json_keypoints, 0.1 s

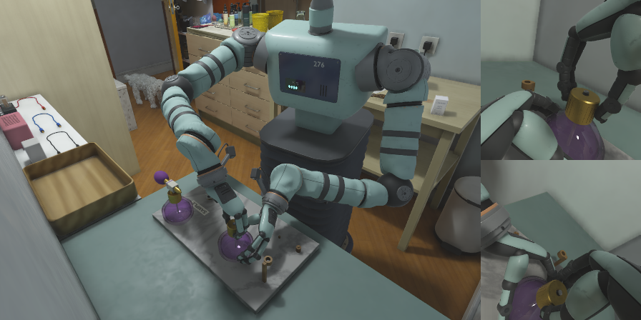R 554 56 102, -2 -2 -100, 31 95 -3, 28, tips 12 16 104, 18 57 106, 3 54 106. L 552 61 47, 65 -54 -53, -64 -77 0, 76, tips 13 11 103, 18 -77 106, 4 -78 106. Base. Camera 897 348 591, -65 -51 -57, -59 81 -4
{"right": {"points": [555.9, 58.8, 222.0, 546.3, 33.2, 102.7, 560.9, 78.4, 101.3], "thumb": [11.8, 15.6, 104.5], "index": [17.9, 57.1, 105.6], "middle": [3.4, 54.3, 105.9]}, "left": {"points": [473.6, 126.4, 110.7, 521.1, 24.3, 47.2, 582.7, 98.4, 47.1], "thumb": [12.6, 11.3, 102.6], "index": [17.9, -77.0, 106.1], "middle": [3.7, -78.3, 105.6]}, "base": [0.0, 0.0, 0.000]}

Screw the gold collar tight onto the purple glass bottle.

{"right": {"points": [555.7, 59.2, 221.4, 542.8, 45.7, 101.9, 563.2, 68.0, 101.0], "thumb": [13.8, 35.6, 99.5], "index": [16.9, 43.2, 101.6], "middle": [3.4, 49.4, 102.9]}, "left": {"points": [473.9, 126.9, 110.3, 526.4, 30.5, 46.9, 578.3, 93.2, 46.8], "thumb": [12.8, -15.3, 106.1], "index": [16.8, -57.5, 104.7], "middle": [4.7, -67.8, 105.2]}, "base": [0.2, 0.0, 0.000]}
